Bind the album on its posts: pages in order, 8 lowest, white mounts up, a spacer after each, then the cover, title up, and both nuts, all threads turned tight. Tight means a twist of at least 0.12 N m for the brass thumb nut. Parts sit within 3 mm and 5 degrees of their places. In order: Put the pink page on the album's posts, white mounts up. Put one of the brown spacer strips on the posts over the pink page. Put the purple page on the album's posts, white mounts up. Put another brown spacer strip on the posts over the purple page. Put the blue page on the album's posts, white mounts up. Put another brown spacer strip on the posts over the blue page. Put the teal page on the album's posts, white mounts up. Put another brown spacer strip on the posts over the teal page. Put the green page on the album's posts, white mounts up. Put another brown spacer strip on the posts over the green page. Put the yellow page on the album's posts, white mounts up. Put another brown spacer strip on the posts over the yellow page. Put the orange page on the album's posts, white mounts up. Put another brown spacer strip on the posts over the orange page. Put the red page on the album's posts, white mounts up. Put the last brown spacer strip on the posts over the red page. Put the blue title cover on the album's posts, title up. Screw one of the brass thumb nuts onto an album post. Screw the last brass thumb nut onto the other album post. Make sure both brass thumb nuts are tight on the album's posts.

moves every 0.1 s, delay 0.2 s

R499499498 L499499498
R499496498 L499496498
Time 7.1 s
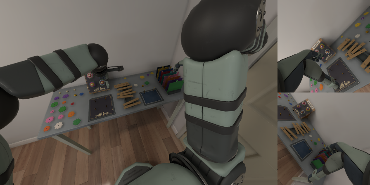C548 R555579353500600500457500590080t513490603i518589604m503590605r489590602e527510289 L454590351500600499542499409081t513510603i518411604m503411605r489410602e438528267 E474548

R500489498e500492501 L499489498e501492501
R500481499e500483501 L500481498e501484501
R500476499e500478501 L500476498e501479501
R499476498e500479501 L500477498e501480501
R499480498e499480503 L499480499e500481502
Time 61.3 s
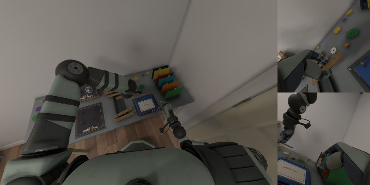C558 R533644322453556568503423564005t512526604i513552605m506536562r492534555e610614246 L479653342501600498540498408018t512477604i520447605m506447605r491466552e447558304 E494557

R517476541483501493500e515450527 L550498504499503499500
R517478540484501493500e509456525 L539502503500503499500
R517480539484501493500e503468522 L526505502
R517482539484501493500e496480526 L515505501
R517483541483501493500e490488534
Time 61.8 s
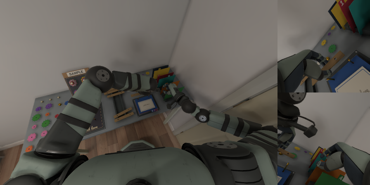C558 R541632344461579547495447585005t512526604i513552605m506536562r492534555e619590261 L504652345502600497535496406018t512477604i520447605m506447605r491466552e466562302 E494557

R518486544482501493500 L501500499500501500500
R519492546481501493500
R517502542481501493500
R511511529484500494500 Lt501496499i500502500
R506515516489500495500
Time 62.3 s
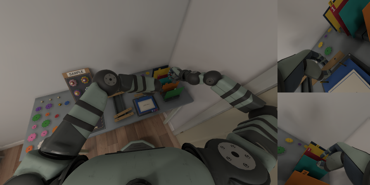C558 R552625366472594521492476597005t512526604i513552605m506536562r492534555e613585279 L509654346502600497534496406018t512477604i520447605m506447605r491466552e470564300 E494557

R503510505 L499499498
hold
hold
hold
R499504499 L499500496501499499500
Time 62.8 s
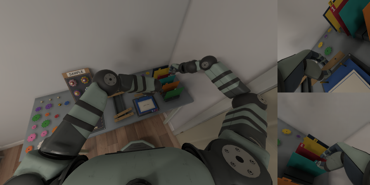C558 R556630374478597505491493599005t512526604i513552605m506536562r492534555e605585289 L509654345502600497534496406018t512477604i520447606m506447605r491466552e470564300 E494557

R498509499t500501500i500499500 L500501493503499499500
R498512499499500500500t500504500i500496500 L500501491503499499500
R499512498 L501502491502499499500
R499508498t500504500i501495500 L500503494
R499503499t500504500i501495500 L500504497
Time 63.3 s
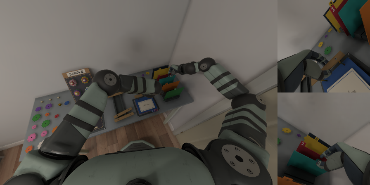C558 R556633374478598505491493599003t513528604i513551605m506536562r492534555e605586289 L509654343503600500535499406018t512477604i520447606m506447605r491466552e470564300 E494557

Rt500504500i501495500 L499504499
Rt500504500i500495499 L499504499
Rt500504500 L498503499
Rt500503499i500496499 L499502498
R499496499t501508497i501492497m500500498r500500498
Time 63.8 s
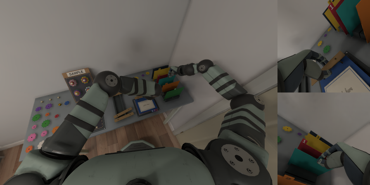C558 R556636374478598504491494599000t513533605i514545606m506536562r492534555e604586289 L510656342504600500535499406018t512477604i520447606m506447605r491466552e471566300 E494557

R499492499t501511495i502488495m500500497
R499484499r500500497e498498503
R499477499t502511496m500500497e498495504
R498477499m500500497r500500498e498494504
R498481499r500500498
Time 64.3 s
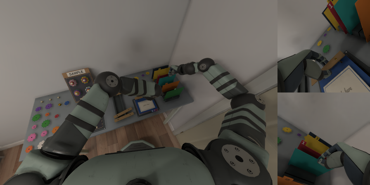C558 R556633375478597504491494599000t512534604i514543605m506536559r492534553e604586290 L510657342504600500535499406018t512477604i520447606m506447605r491466552e471566300 E494557

R499489499m500500497r500500498
hold
Rm500500497r500500498
L499499499
R499499498 L499500499
